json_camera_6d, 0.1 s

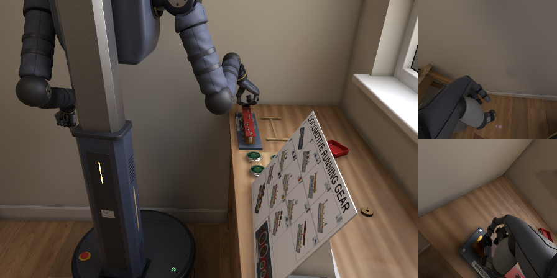R 160 -141 1498, -14 88 45, 97 2 26, 6, tips 13 33 107, 21 63 109, 6 45 70, -10 42 62, -22 41 56. L -597 -36 1515, -1 87 49, 59 40 -71, 10, tips 15 -29 124, 15 -64 126, 6 -44 74, -10 -40 66, -22 -39 59. Base. Camera 1418, 1 -87 -49
{"right": {"position": [0.160, -0.141, 1.498], "rotation": [-0.220, -0.471, 0.854, 0.965, 0.021, 0.260], "gripper": 0.006, "thumb": [0.013, 0.033, 0.107], "index": [0.021, 0.063, 0.109], "middle": [0.006, 0.045, 0.070], "ring": [-0.010, 0.042, 0.062], "little": [-0.022, 0.041, 0.056]}, "left": {"position": [-0.597, -0.036, 1.515], "rotation": [0.809, -0.281, 0.515, 0.587, 0.396, -0.706], "gripper": 0.010, "thumb": [0.015, -0.029, 0.124], "index": [0.015, -0.064, 0.126], "middle": [0.006, -0.044, 0.074], "ring": [-0.010, -0.040, 0.066], "little": [-0.022, -0.039, 0.059]}, "base": [0.000, 0.000, 0.000]}

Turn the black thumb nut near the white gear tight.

{"right": {"position": [0.161, -0.140, 1.499], "rotation": [-0.220, -0.470, 0.855, 0.965, 0.021, 0.260], "gripper": 0.000, "thumb": [0.019, 0.038, 0.103], "index": [0.019, 0.055, 0.105], "middle": [0.006, 0.045, 0.069], "ring": [-0.010, 0.042, 0.063], "little": [-0.021, 0.041, 0.055]}, "left": {"position": [-0.596, -0.036, 1.515], "rotation": [0.809, -0.281, 0.516, 0.587, 0.396, -0.706], "gripper": 0.010, "thumb": [0.015, -0.029, 0.124], "index": [0.015, -0.064, 0.125], "middle": [0.006, -0.044, 0.074], "ring": [-0.010, -0.040, 0.066], "little": [-0.021, -0.039, 0.059]}, "base": [0.000, 0.000, 0.000]}
